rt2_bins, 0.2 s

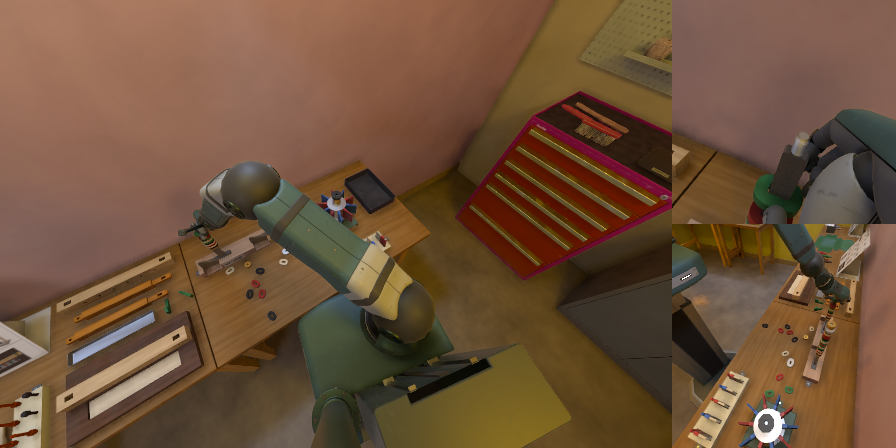R 578 472 233, -8 42 -90, 98 17 0, 13, tips 17 26 107, 17 64 108, 6 44 68. Base. Camera 6 150 978, 50 -18 -84, -33 -94 0

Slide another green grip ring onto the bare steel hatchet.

0 128 128 115 128 128 128 228 128 128 128 128 128 128 128 128 128 128 128 128
